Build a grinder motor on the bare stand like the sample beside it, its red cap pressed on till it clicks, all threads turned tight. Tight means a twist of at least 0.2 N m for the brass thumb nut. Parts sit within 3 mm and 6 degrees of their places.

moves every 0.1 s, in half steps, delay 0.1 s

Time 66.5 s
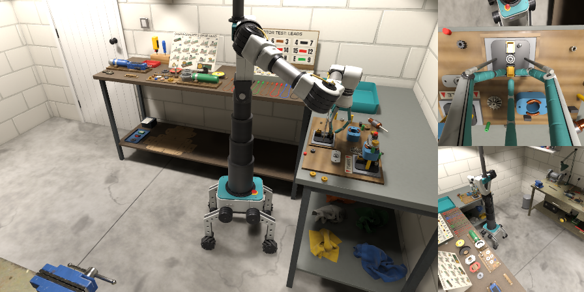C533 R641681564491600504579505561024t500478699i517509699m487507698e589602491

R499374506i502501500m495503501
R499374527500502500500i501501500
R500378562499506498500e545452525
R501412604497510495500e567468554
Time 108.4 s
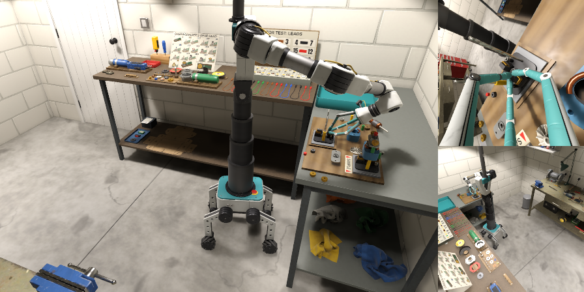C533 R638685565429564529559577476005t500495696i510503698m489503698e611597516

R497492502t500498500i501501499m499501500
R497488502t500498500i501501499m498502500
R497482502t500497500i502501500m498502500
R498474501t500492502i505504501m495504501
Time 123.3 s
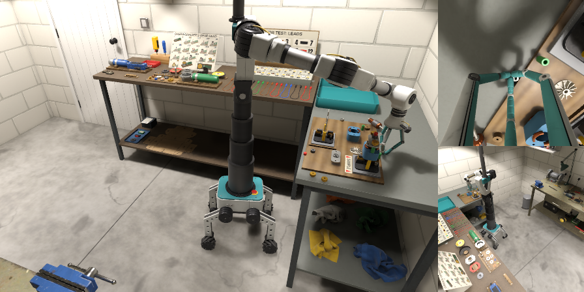C533 R696700535500600500407500538004t500491699i507503699m493503699e613591516

hold
Ri502503501
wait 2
Rt500494500i505505500m495503500
Rt500489500i510508500m491505500
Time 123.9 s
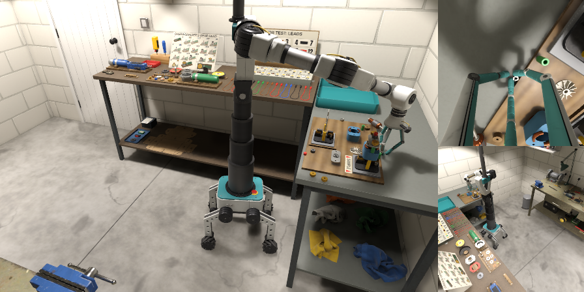C533 R696700535500600500407500538009t500489699i511505700m491505699e613591516

R497494502t500491500i510508500m492505500
R497490502i505502500
R498474501i501500500
R497460502
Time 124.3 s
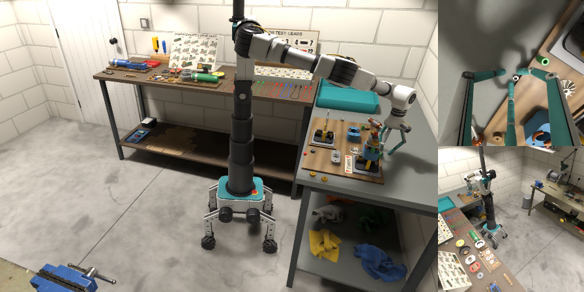C533 R696699535500600500407500538029t500479699i519511700m482510699e613590515

R497462502i499500500
R497478502
Ri499499500
hold
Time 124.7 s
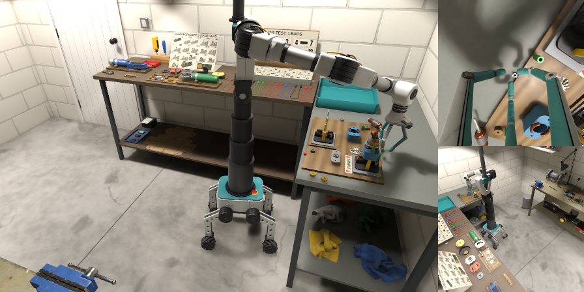C533 R696694535500600500408500538029t500479699i519511700m482510699e612588514

hold
hold
R492506505t500503500i497499500m502499500
R487516506t500502499i497498499m503498499
R487524506t500506498i491495497m509495497e498510504
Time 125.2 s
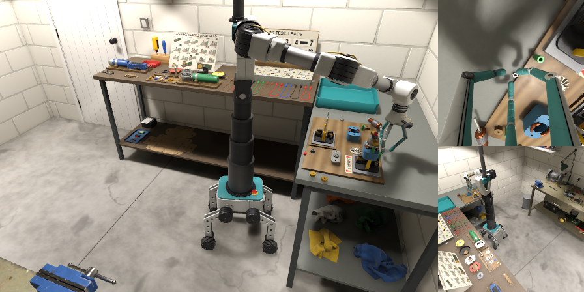C533 R696695535500600500407500538026t500481699i517510700m483510699e612589514

R491522504t500499500i499500500m500500501
R495518503t500503500i497498500m503498500
R498510504t500499502i503501502m498501502
R497508502t500501500i499499500m502499500
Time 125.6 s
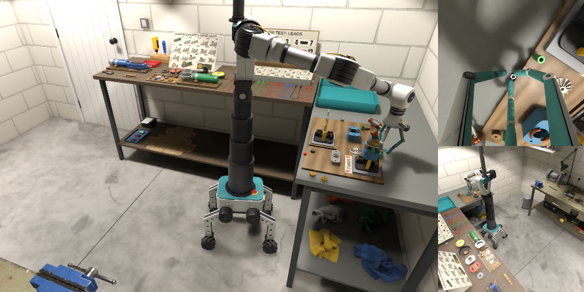C533 R695699535500600500407500538017t500484699i512506698m487506699e612590514

Rt500499501i502503501m498502501
Ri502503501m498503501
Ri502504501m497504501
Ri503504502
Ri503504502m497504501
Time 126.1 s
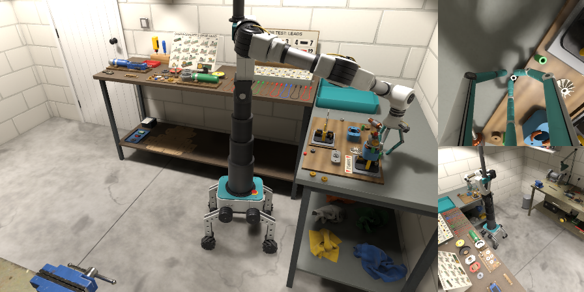C533 R695700535500600500407500538017t500483700i513506699m487507699e612590515

R495498503t500506500i497500501m503500501
Ri497499501m503499501
Rt500502499i497500499m502500499
Rt500504498i492497497m507497497
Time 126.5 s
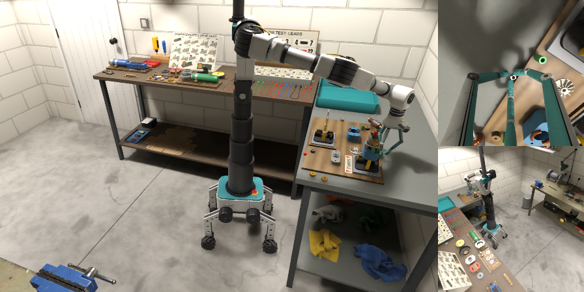C533 R695700535500600500407500538012t500488700i512505700m488505700e612590515

Rt500501500i497501500m503500500
Rm504501501
Ri497502501
Rm504501500
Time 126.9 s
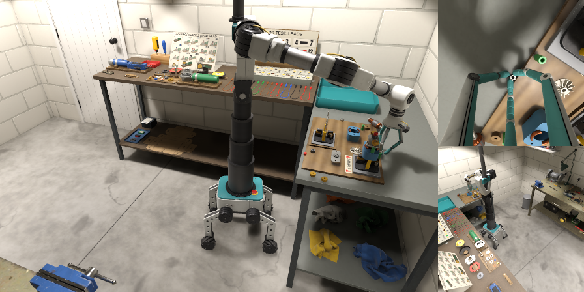C533 R695700535500600500407500538011t500489700i511505700m488505700e612590515

Ri496502499m505501499
hold
Ri495502499
R500496500m506501499
R504494499
R509494496i494502499m507501498
R514496496
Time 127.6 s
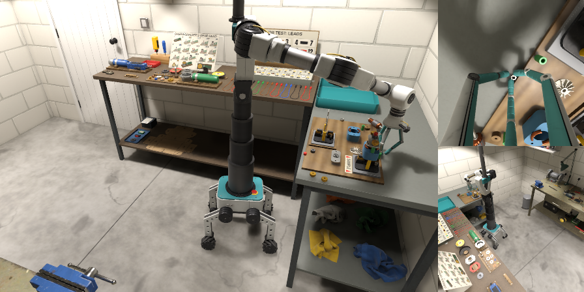C533 R696699535500600500407500538012t500489700i511507701m489507701e613590515

R514498496i494500498
R512500497i493499498
Ri493498497m507499497
R503498501i492498497m508499497
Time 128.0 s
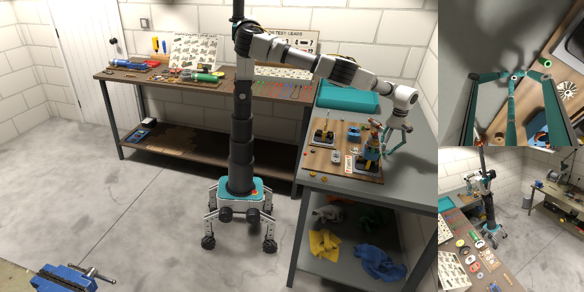C533 R698700534500600500407500538012t500489700i511507700m489507700e614591518

Ri492498497
Rm508498498
hold
Ri491498498m509498498
